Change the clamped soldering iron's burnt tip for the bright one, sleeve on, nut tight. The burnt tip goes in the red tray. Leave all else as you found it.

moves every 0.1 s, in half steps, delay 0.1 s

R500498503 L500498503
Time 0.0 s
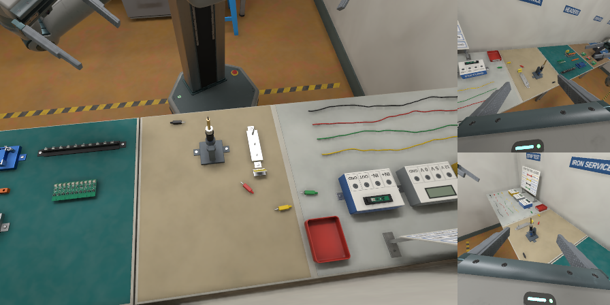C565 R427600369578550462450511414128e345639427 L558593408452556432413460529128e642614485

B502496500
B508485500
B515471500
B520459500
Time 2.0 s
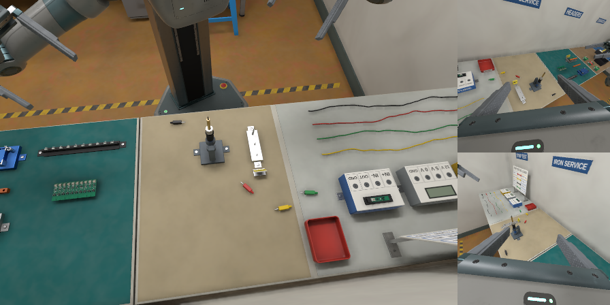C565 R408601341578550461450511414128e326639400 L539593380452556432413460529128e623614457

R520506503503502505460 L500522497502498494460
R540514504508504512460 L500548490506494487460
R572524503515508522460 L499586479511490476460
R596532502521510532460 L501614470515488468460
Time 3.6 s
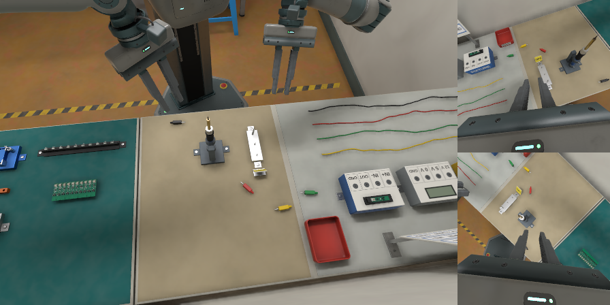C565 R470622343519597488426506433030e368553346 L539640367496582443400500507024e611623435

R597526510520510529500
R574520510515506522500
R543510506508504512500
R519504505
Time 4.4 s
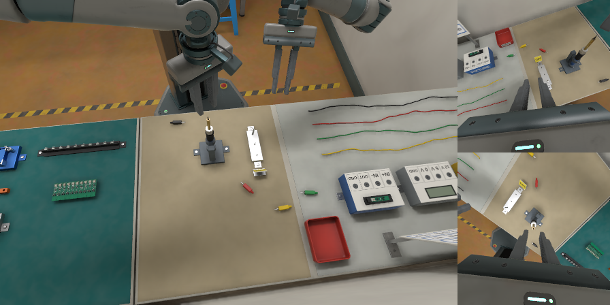C565 R487628344500600500421500438030e404544338 L539640367496582443400500507024e611623435

hold
hold
R498496503
L498496503
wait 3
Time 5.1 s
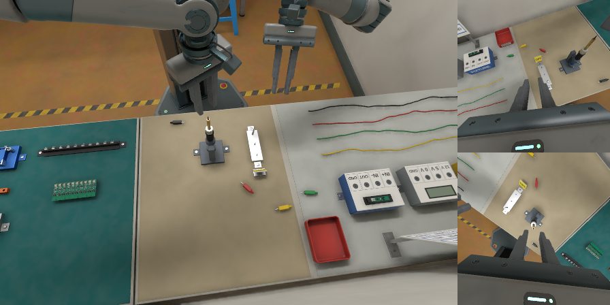C565 R487627344500600500421500438030e403544338 L539640367496582443400500507024e611623435

R503520500
R504544498
R504576498e519540476
R504594498e522550472
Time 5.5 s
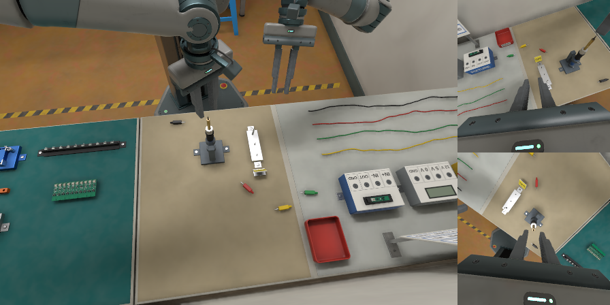C565 R487634344500600500421500438030e405546336 L539640367496582443400500507024e611623435

R502604501e524556470
R499602502e523552475
R499582502e519544479
R499560502e517536485
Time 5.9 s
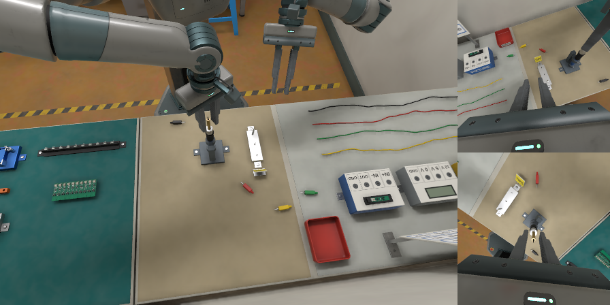C565 R488649343500600500421500438030e408553333 L539640367496582443400500507024e611623435

R500534503 L500498503
hold
hold
hold
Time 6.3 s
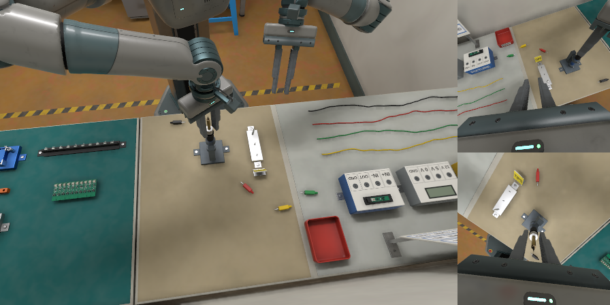C565 R488656344500600500421500438030e409557331 L539640367496582443400500507024e611623435

hold
R499498502500500500470
R498500503500494500500
R498500503500464500500
R498500503500426500500e501514496
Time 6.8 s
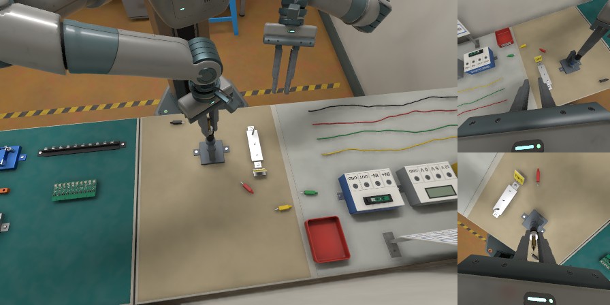C565 R488656344500600500423500436020e409557331 L539640367496582443400500507024e611623435

R498500503500394500500
R498500503500374500500e496526492
R498498503500364500500
R497498500502360501500e497528490
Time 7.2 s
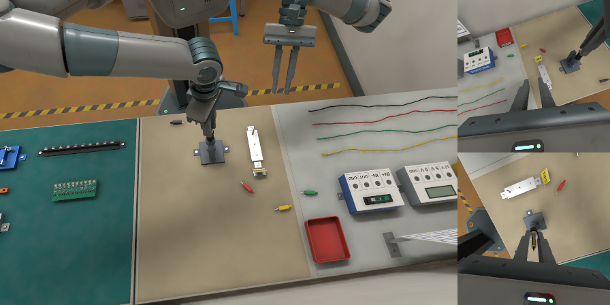C565 R488655344500600500484500401020e408560330 L539640367496582443400500507024e611623435

R497498500502360501500
R497498500500360500500
R497498500500360500500
R497498500500360500500
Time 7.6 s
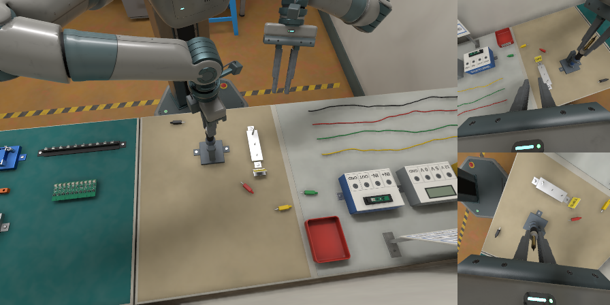C565 R488655344500600500553500415020e408562329 L539640367496582443400500507024e611623435

R497498500499360502500
R498498499499360502500
R498498499500360500500e504498501
R498498499500360500500
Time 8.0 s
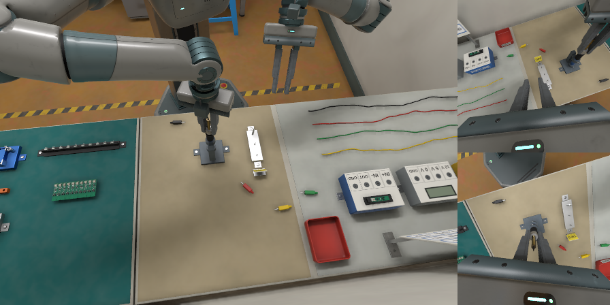C565 R488655344500600500598500482020e408563329 L539640367496582443400500507024e611623435

R498498499500360500500
R498498499498360499500
R498498499498360499500
R500498500498360499500e504498501
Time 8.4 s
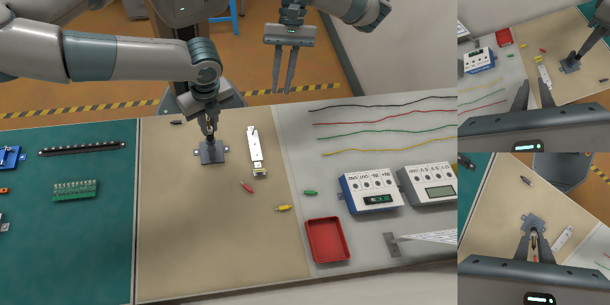C565 R487655344500600500573500568020e407563329 L539640367496582443400500507024e611623435

R500498500500360500500
R500498500500368500500
R500498500500406500500
R500498500500450500500
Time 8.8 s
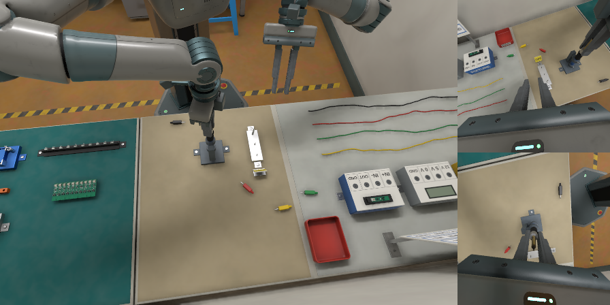C565 R487655344500600500506500600020e408563329 L539640367496582443400500507024e611623435

hold
hold
hold
hold
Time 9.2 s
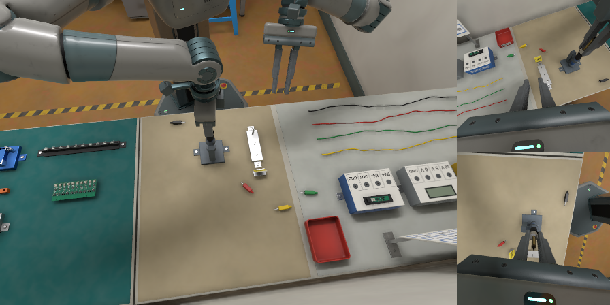C565 R487655344500600500498500600020e408563329 L539640367496582443400500507024e611623435

R502498501498536499510e513466510
R502498501498574499500
R500498503500610500500
R499498502500626500500
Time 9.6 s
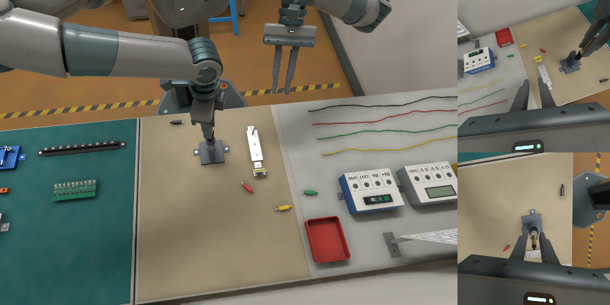C565 R488655344500600500523500597030e409559330 L539640367496582443400500507024e611623435

R499498502500634500500e511476509
R500498500498638499500
R499498502500638500500
R500498503500638500500e514478508
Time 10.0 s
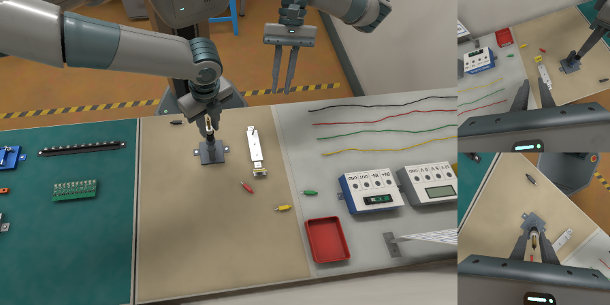C565 R487656343500600500590500543030e411552333 L539640367496582443400500507024e611623435

R500498503500638500500
R499498502500638500500e511486506
R499498502498638499500e505490504
R499498502500638500500e503502500
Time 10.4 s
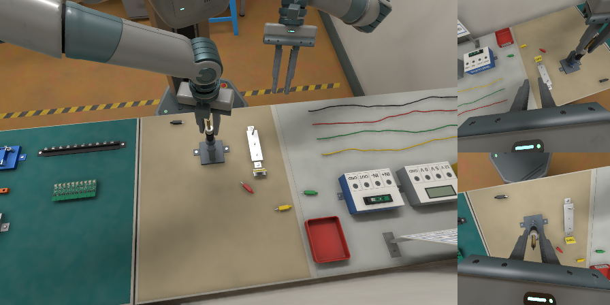C565 R488655344500600500596500473030e413549334 L539640367496582443400500507024e611623435

R499498502500638500500e504504498
R499498502500638500500e504504498
R500498503500638500500e502504497
R500498503498638499500e501504498
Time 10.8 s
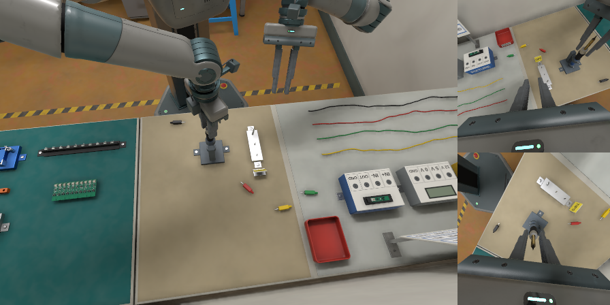C565 R487655343500600500546500411030e413548334 L539640367496582443400500507024e611623435

R500498503498638499500e501504498
R499498502500638500500e501504498
R499498502500638500500e504504498
R499498502500638500500e504504498
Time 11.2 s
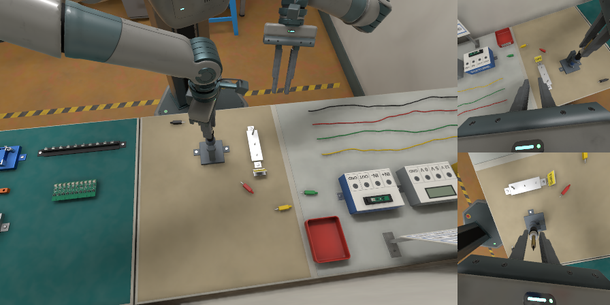C565 R488655344500600500466500406030e412549334 L539640367496582443400500507024e611623435

R499498502499638502500e504504498
R499498502500638500500e504504498
R499498502500638500500e503502500
R499498502498638499500e503502500 L499498502
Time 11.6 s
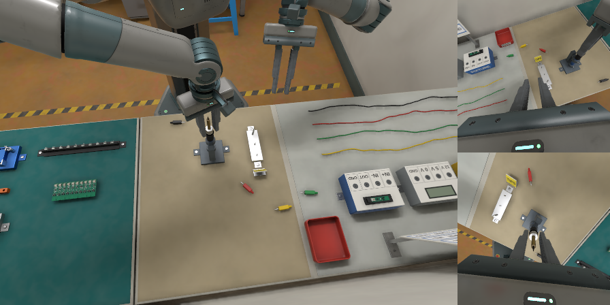C565 R488655344500600500408500460030e413549334 L539640367496582443400500507024e611623435

R499498502499638502500e504504498
R500498503499638502500e502504497
R500498503500638500500e504504498
R500500503500630500500e504502498
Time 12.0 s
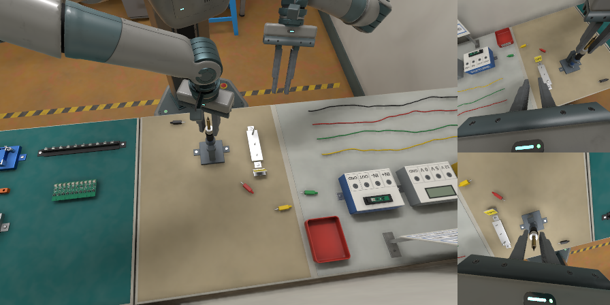C565 R488655344500600500413500549030e413549334 L539640367496582443400500507024e611623435

R499500502500592500500
hold
R499498502500518500500
hold
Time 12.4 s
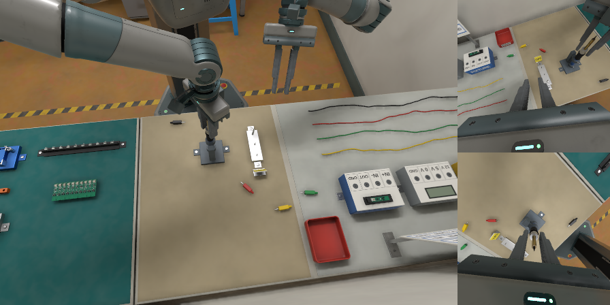C565 R488656344500600500439500579030e413548334 L539640367496582443400500507024e611623435

hold
hold
R500498503500462500482e498514493
R500498503500424500500
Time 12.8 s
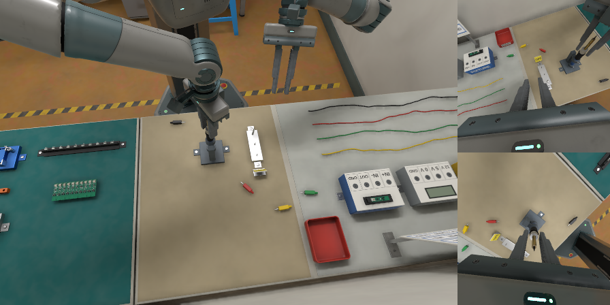C565 R487655344500600500439500579028e413548335 L539640367496582443400500507024e611623435

R499498502498392499500e492530488
R499498502500376500500
R499498502500368500492e490534487
R499498502500364500500
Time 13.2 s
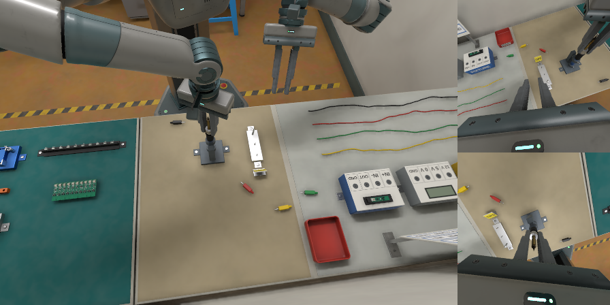C565 R488655344500600500402500519020e411553333 L539640367496582443400500507024e611623435

R500498503500362500500e493532487
R500498503500362500500
R499498502500362500500e493528489
R499498502500364500500
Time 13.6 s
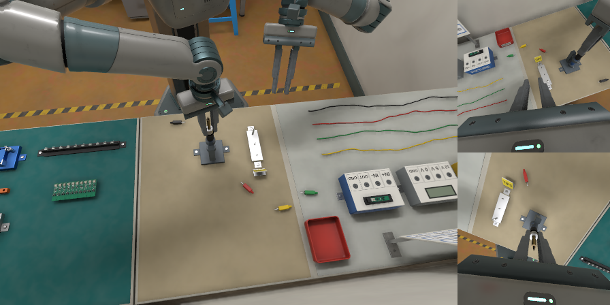C565 R488655344500600500413500450020e410556331 L539640367496582443400500507024e611623435

R499498502500364500500e495528491
R499498502502364501500
R499498502502362501500e495526491
R499500502500362500500
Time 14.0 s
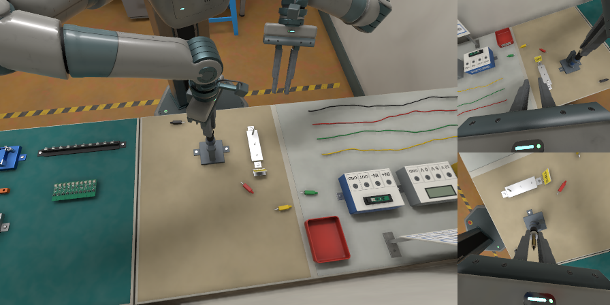C565 R488655344500600500476500403020e409560330 L539640367496582443400500507024e611623435

R499500502500362500500
R499500502500364500500
R499500502500364500500
R499500502500362500500
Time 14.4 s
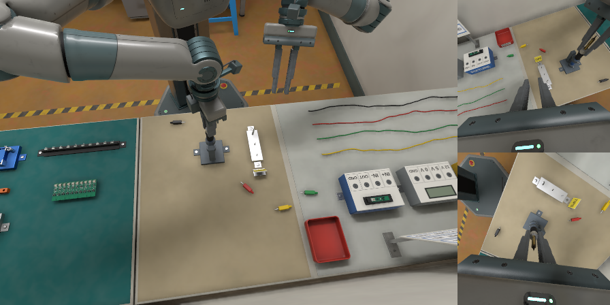C565 R488655344500600500562500422020e408562329 L539640367496582443400500507024e611623435

R499500502500362500500
R499500502500362500500
R499500502500364500500
R499500502500364500500e507500501
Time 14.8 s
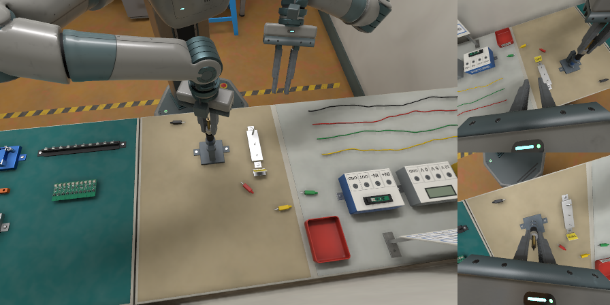C565 R488655344500600500598500482020e407563329 L539640367496582443400500507024e611623435

R499500502500362500500
R499500502500362500500
R499500502500362500500
R499500502499364502500
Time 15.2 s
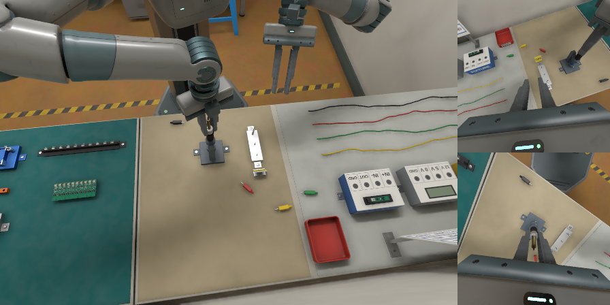C565 R487655344500600500581500559020e407563329 L539640367496582443400500507024e611623435

R499500502499364502500e506498499
R500500503499370502500
R500500503500408500500
R500500503500450500500
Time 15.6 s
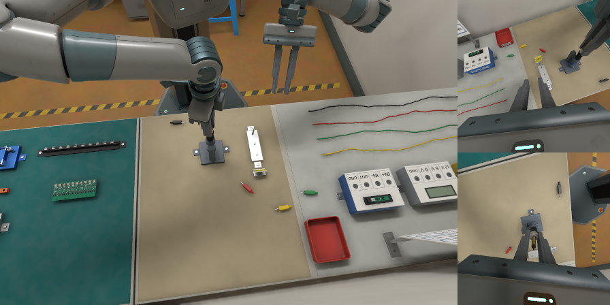C565 R487655344500600500516500599020e407563329 L539640367496582443400500507024e611623435

hold
hold
hold
hold
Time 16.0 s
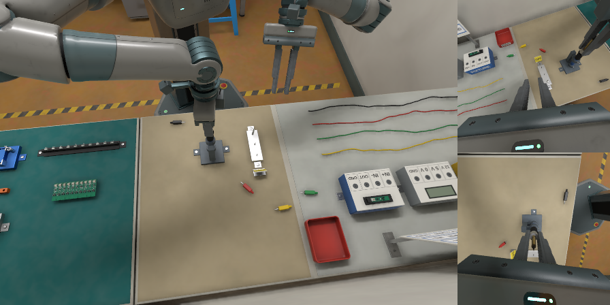C565 R487655344500600500502500600020e408563329 L539640367496582443400500507024e611623435

R500500503500538500510e515468510
R500500503500576500500
R500500503500610500500
R500500503500626500500
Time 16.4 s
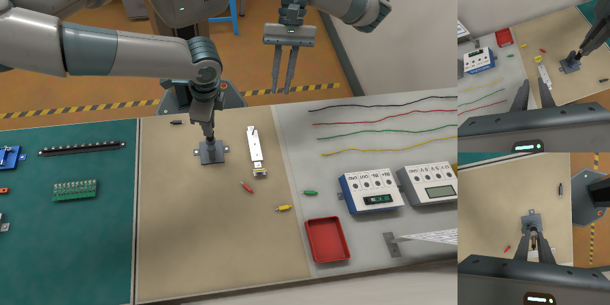C565 R487655344500600500535500593024e409557331 L539640367496582443400500507024e611623435

R500500503500634500500e514476508
R499496502500636500500
R499498502500636500500e511478509
R499496502498638499500
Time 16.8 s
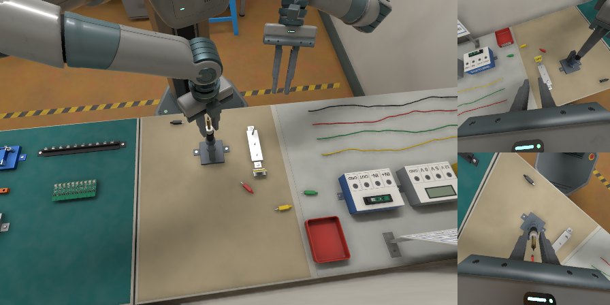C565 R488656344500600500587500549030e411553332 L539640367496582443400500507024e611623435

R500498503499638502500e514478508
R499498502500638500500e512484507
R500498500500638500500e506494502
R499498502500638500500e503500500
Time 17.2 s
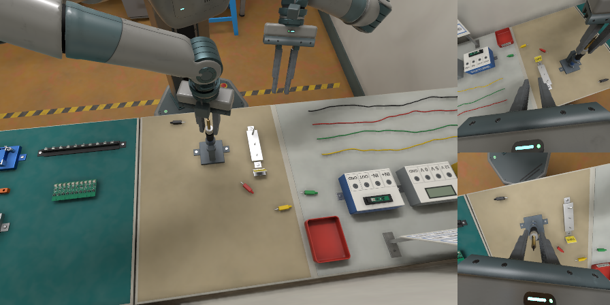C565 R488655344500600500592500460030e413549334 L539640367496582443400500507024e611623435

R499498502500636500500e504504498
R500498503498636499500e504504498
R500498503498638499500e504504498
R500498503500638500500e504504498
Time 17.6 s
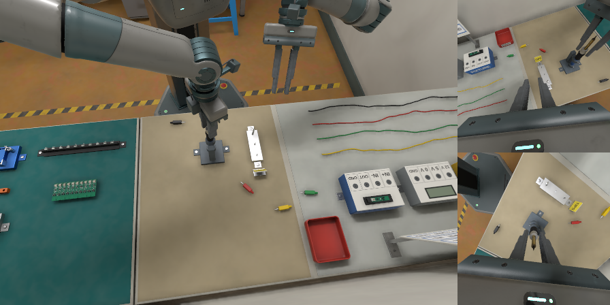C565 R488655344500600500534500406030e413548334 L539640367496582443400500507024e611623435

R499498502500638500500e504504498
R499500502500638500500e504504498
R499500502500636500500e504504498
R499498502500636500500e503504500
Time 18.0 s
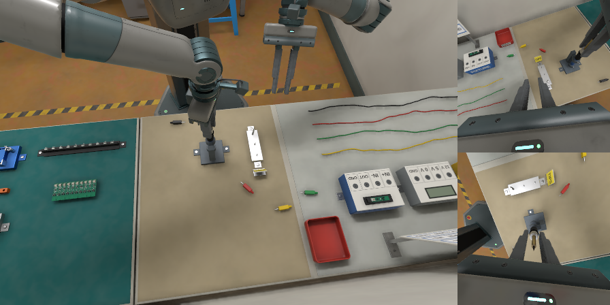C565 R488656344500600500455500411030e413549334 L539640367496582443400500507024e611623435

R499498502499638502500e504504498
R499498502499638502500e504504498
R500498503497638500500e504504498
R500498503498638499500e501502498
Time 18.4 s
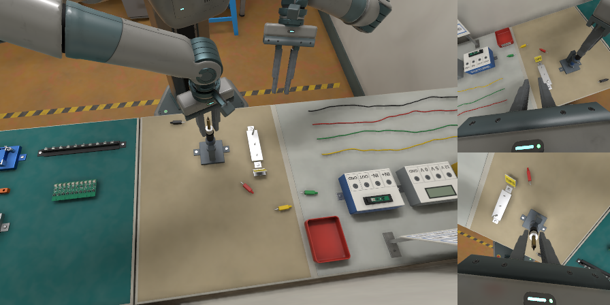C565 R487655344500600500407500462030e413549334 L539640367496582443400500507024e611623435

R500498503498638499500e501502498
R499498502500638500500e501502498
R499498502500636500500e504504498
R499498502500630500500e504504498
